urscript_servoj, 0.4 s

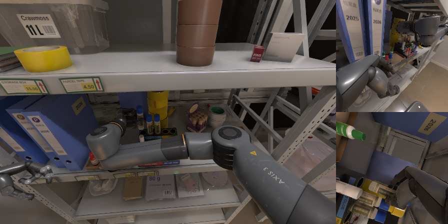R joints 83 6 -84 85 5 -98 29, 579 160 1182, 69 -63 -34, 69 71 9, 20, tips 17 25 124, 25 61 125, 6 62 124, -14 42 56. L joints -35 50 49 116 119 -91 -7, 305 427 1104, -22 -67 -71, -95 30 0, 35, tips 17 -21 124, 26 -72 125, 6 -73 125, -13 -40 66. Torso joints 763. Base. Camera 138 5 1534, 81 4 -58, 5 -100 0
servoj([1.4406, 0.1017, -1.4738, 1.4888, 0.0841, -1.7029, 0.5104]) # right
rq_move(201) # right
set_thumb([0.017, 0.025, 0.124]) # right
set_index([0.025, 0.061, 0.125]) # right
set_middle([0.006, 0.062, 0.124]) # right
set_ring([-0.014, 0.042, 0.056]) # right
servoj([-0.6177, 0.8652, 0.8601, 2.0240, 2.0741, -1.5859, -0.1170]) # left
rq_move(162) # left
set_thumb([0.017, -0.021, 0.124]) # left
set_index([0.026, -0.072, 0.125]) # left
set_middle([0.006, -0.073, 0.125]) # left
set_ring([-0.013, -0.040, 0.066]) # left
set_torso([0.763])
set_base([0.000, 0.000, 0.0000])

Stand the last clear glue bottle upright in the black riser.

servoj([1.4179, 0.0850, -1.5072, 1.4490, 0.0747, -1.6766, 0.5147]) # right
rq_move(240) # right
set_thumb([0.018, 0.043, 0.119]) # right
set_index([0.024, 0.050, 0.122]) # right
set_middle([0.006, 0.055, 0.122]) # right
set_ring([-0.013, 0.043, 0.056]) # right
servoj([-0.6172, 0.8652, 0.8597, 2.0225, 2.0746, -1.5864, -0.1175]) # left
set_ring([-0.013, -0.041, 0.066]) # left
set_base([0.000, 0.000, -0.0001])
